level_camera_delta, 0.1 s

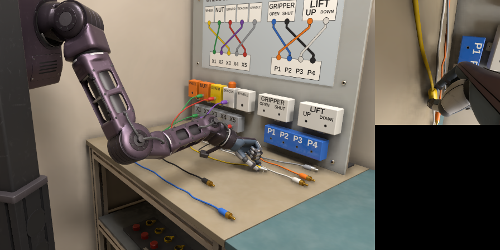R 219 396 919, 62 65 -45, 58 0 81, 3, tips 13 28 104, 15 50 105, 5 37 56, -8 33 50, -18 33 46. Base. Camera 408, 0 28 96, 100 -1 0

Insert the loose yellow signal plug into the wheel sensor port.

R487484504501498499497t502515494i501485494m500500498r500500499l500500499 B500500500
